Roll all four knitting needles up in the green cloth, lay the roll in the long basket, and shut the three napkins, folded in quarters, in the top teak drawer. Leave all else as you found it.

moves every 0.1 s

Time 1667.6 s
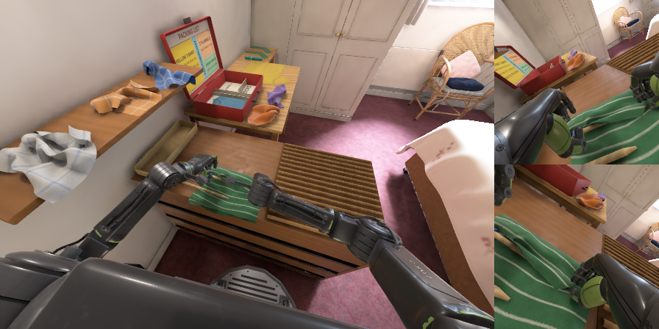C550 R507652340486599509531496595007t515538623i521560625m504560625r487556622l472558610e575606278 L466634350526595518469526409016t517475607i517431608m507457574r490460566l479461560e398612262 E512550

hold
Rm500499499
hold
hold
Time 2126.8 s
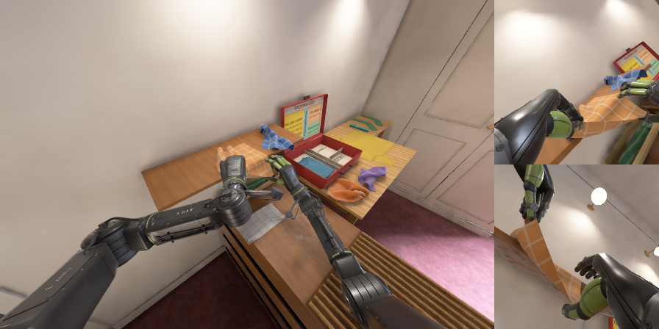C538 R525615387436519574490402516067t515506624i521588626m504587625r488587622l472589609e571623277 L495594360500574567510567426000t513458624i519449626m505450626r487453622l473451609e424595297 E497538

R500495498499500500500m500495500r500495500l500495500
R500495498498500499500t500504500i500496500m500495500r500495500l500496500
R500495497t500504500i500496500m500495500r500495500l500495500
R500496497499500499500t500504500i500496500m500495500r500495500l500495500
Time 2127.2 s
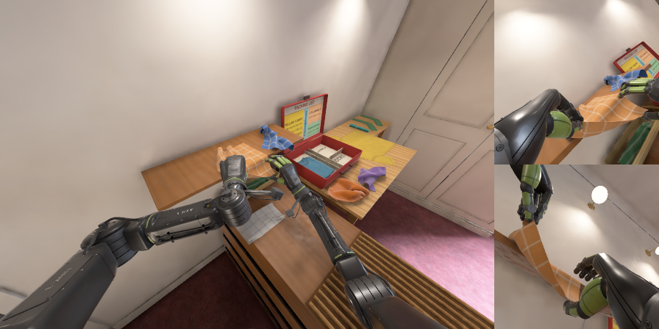C538 R526614387436521574489402518056t515511624i521583626m504581625r488582622l473583609e573623276 L495594360500574567510567426000t513458624i519449626m505450626r487453622l473451609e424595297 E497538

R500496497498500499500t500504500i500495500m500495500r500495500l500495500
R500496498498500499500t500504500i500495500m500495500r500495500l500496500
R500497498498500499500t500504500i500495500m500495500r500495500l500495500
R500497498498500498500t500504500i500494500m500495500r500495500l500496500
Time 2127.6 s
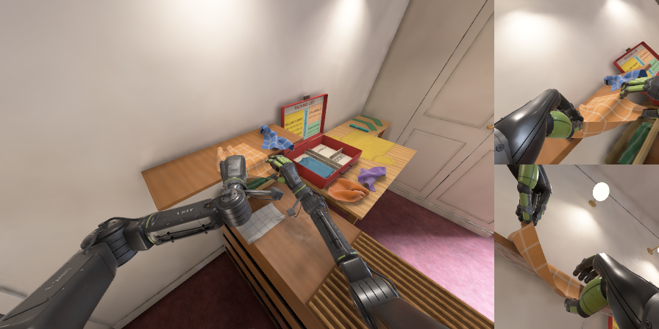C538 R526613386436525573487403521044t515516624i521576626m504574625r488574622l473576609e575623276 L495594360500574567510567426000t513458624i519449626m505450626r487453622l473451609e424595297 E497538

R500498498498500498500t500509500i500494500m500495500r500495500l500495500
R501498498498500498500t500504500i500494500m500495500r500495500l500496500
R501498497498500498500t500504500i500494500m500495500r500495500l500495500
R500497497497500498500t500504500i500495500m500496500r500496500l500496500
